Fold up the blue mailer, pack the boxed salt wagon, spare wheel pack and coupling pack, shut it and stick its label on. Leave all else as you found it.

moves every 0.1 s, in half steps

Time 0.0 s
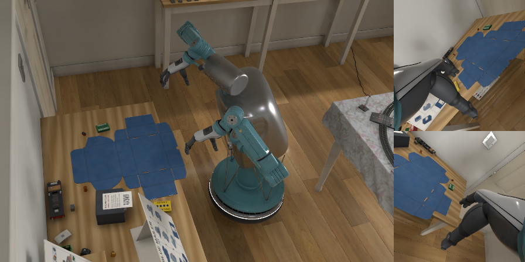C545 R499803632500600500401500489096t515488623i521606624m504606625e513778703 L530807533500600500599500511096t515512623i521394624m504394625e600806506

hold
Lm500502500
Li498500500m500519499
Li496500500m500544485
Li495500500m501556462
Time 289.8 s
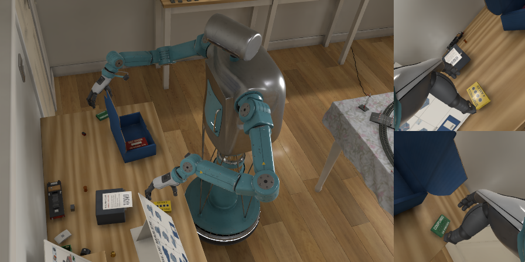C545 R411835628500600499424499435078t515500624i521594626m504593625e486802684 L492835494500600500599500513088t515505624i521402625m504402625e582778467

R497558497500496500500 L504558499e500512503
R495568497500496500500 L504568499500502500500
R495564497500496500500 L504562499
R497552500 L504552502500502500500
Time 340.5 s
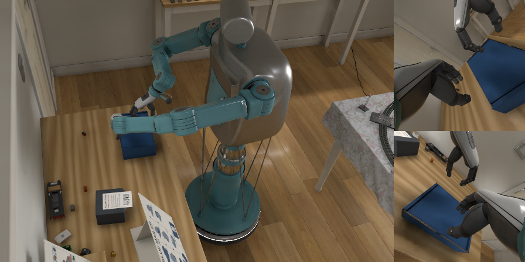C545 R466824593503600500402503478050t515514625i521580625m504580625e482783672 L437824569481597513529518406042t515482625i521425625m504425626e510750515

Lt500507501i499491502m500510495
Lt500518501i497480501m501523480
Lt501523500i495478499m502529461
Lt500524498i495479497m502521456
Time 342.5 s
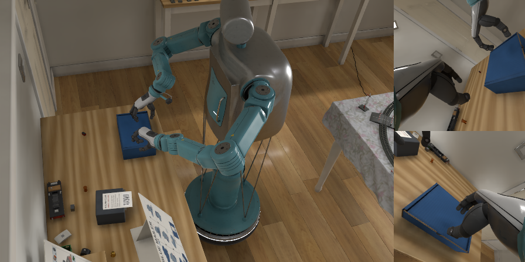C545 R466824593503600500402503478050t515514625i521580625m504580625e482782672 L464814540448584513567550445021t515479624i515429625m506456574e546751474

L518502408512470514500t500492499i500508499m500500499
L516506412512468514500t500499500i499500500m500500501
L516510420512468514500t500497500i500503500m500500501
L516518426512468514500t500502501i500498501m500500501
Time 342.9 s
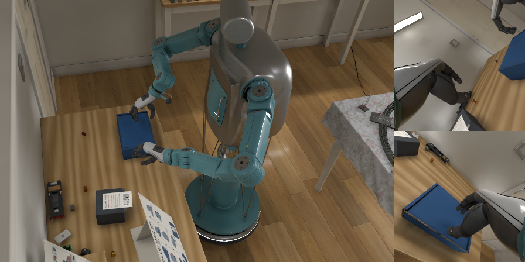C545 R466824593503600500402503478050t515514625i521580625m504580625e482782672 L467815521437577507572561467016t515475624i515431625m506456574e563759469

L514526428512468514500e538526498
L514538432512468514500i500499500e524526502
L514548436512468514500e514532506
L514560438512468514500e502540512
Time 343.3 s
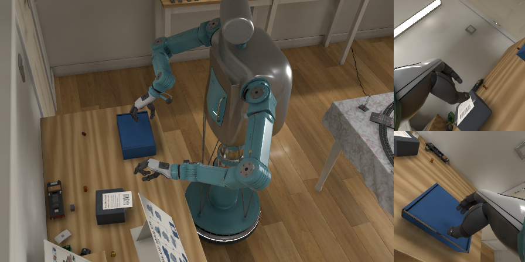C545 R466824593503600500402503478050t515514625i521580625m504580625e482783672 L470823506429570498570571490017t515476625i515431625m506456574e569765469

L514570438512470514500
L516578436512470514500
L514570446510474512500
L508538470506484506500
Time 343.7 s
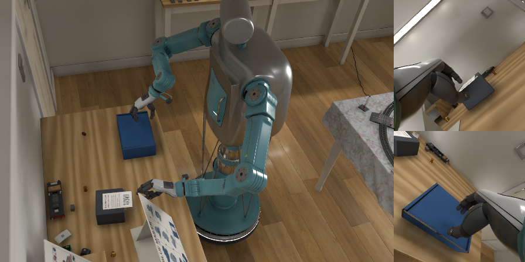C545 R466824593503600500402503478050t515514625i521580625m504580625e482783672 L472837495424564490564577508017t515476625i515431625m506456574e568775473

hold
hold
hold
E505499
E526496
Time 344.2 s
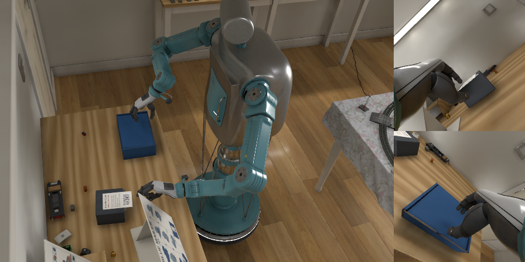C545 R466824593503600500402503478050t515514625i521580625m504580625e482783672 L472838494424564488563577510017t515476625i515431625m506456574e568776474

E557491
E590485
E615481
E624479
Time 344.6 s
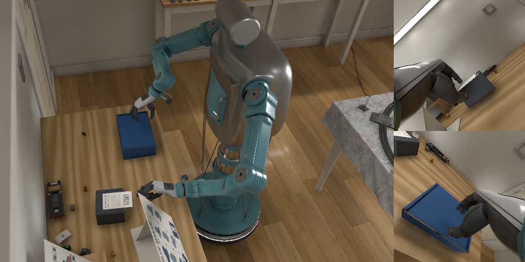C545 R466824593503600500402503478050t515514625i521580625m504580625e482783672 L472838494424564488563577510017t515476625i515431625m506456574e568776474

E617480
E593484
E559490
hold
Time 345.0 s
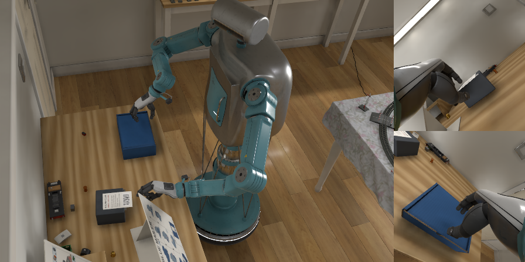C545 R466824593503600500402503478050t515514625i521580625m504580625e482783672 L472838494424564488563577510017t515476625i515431625m506456574e568776474

hold
hold
hold
hold
hold
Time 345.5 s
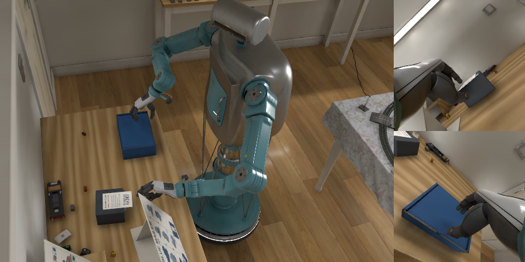C545 R466824593503600500402503478050t515514625i521580625m504580625e482783672 L472838494424564488563577510017t515476625i515431625m506456574e568776474

L482502498
L465502495
L458500493
L458500493
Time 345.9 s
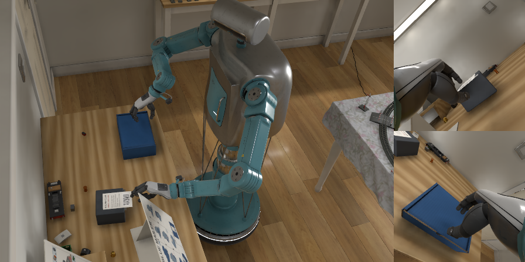C545 R466824593503600500402503479050t515514625i521580625m504580625e482783672 L465838493424564488563577510017t515476625i515431625m506456574e565778475

L458500493e469502510
L461500493
L475500496
hold
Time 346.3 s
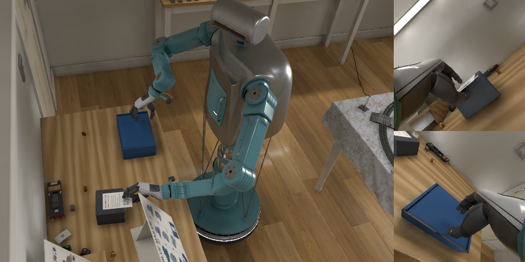C545 R466824593503600500402503479050t515514625i521580625m504580625e482782672 L459839492424564488563577510017t515476625i515431625m506456574e559779477

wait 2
Lt500495500i500502500
Lt500493500i500504500
hold
Lt500494500i500504500
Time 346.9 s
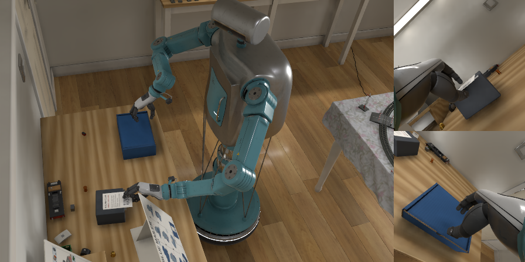C545 R466824593503600500402503478050t515514625i521580625m504580625e482782672 L459838492424564488563577510010t515470625i516434625m506456574e559779477

Lt500494500i500504500
Lt500495500i500504500
Lt500494499i500505500
Lt500494499i500505500
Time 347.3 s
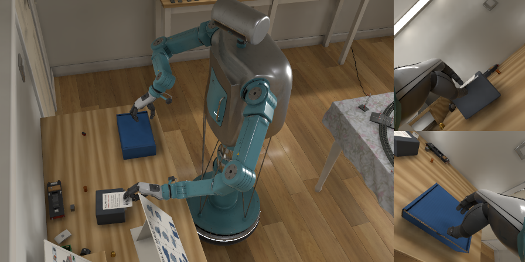C545 R466824593503600500402503478050t515514625i521580625m504580625e482782672 L459838492424564488563577510003t515465625i516437625m506456574e559779477

Lt500495500i500505500
Li501505500
Lt500497500i501505500
Lt500498499i500503499
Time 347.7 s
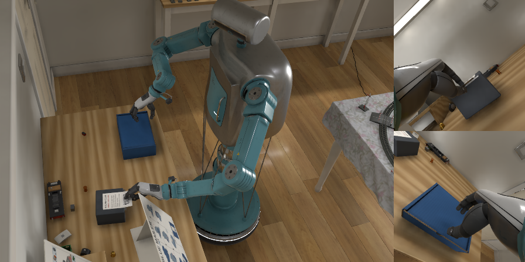C545 R466824593503600500402503478050t515514625i521580625m504580625e482782672 L459838492424564488563577510000t515460625i516442626m506456574e559779477

Lt500494498i500506498m500500498
Li501507497m500500497
Lt500494498i501508498
Lm500500497
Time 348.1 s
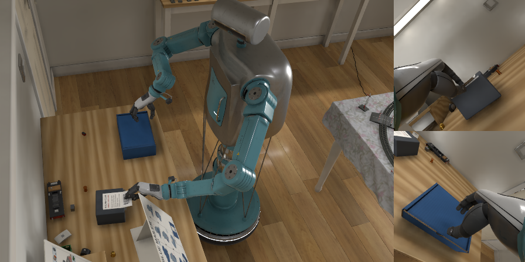C545 R466824593503600500402503479050t515514625i521580625m504580625e482782672 L459838492424564488563577510000t515458624i516443625m506456572e559779477

Lm500500497
Lm500500497
Lm500500497
L500500500
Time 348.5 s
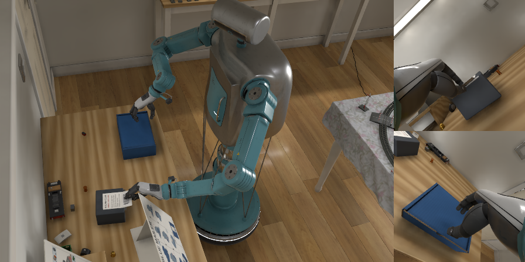C545 R466824593503600500402503478050t515514625i521580625m504580625e482782672 L459838492424564488563577510000t515458624i516443626m506456569e559779477

L503492500m500500497
L504478502
L513462502
L518446502m500499498
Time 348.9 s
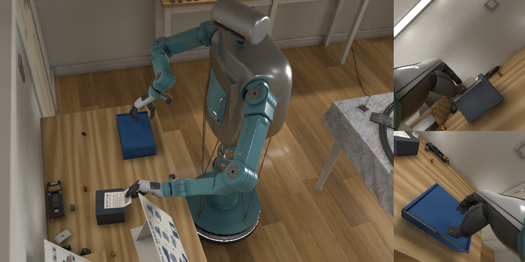C545 R466824593503600500402503479050t515514625i521580625m504580625e482782672 L459835492424564488563577510000t515457624i516446625m506456566e562776475

L520436504
L518432502
L513426502e525458480
L506428503
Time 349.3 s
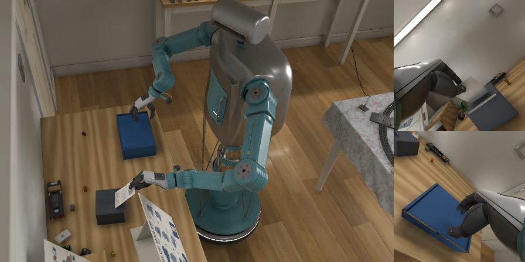C545 R466824593503600500402503478050t515514625i521580625m504580625e482782672 L464819492424564488563577510000t515457624i516446625m506455565e568768470

L501456501
hold
L499498499
hold
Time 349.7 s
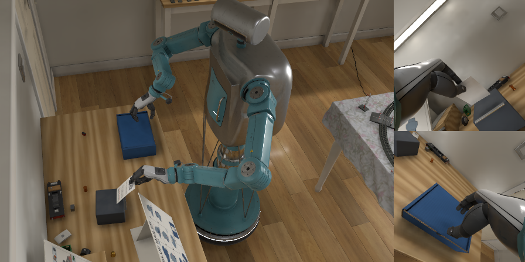C545 R466824593503600500402503479050t515514625i521580625m504580625e482783672 L464814493424564488563577510000t515457624i516446625m506455565e570765469

E498501
E482505
E453512
E419521
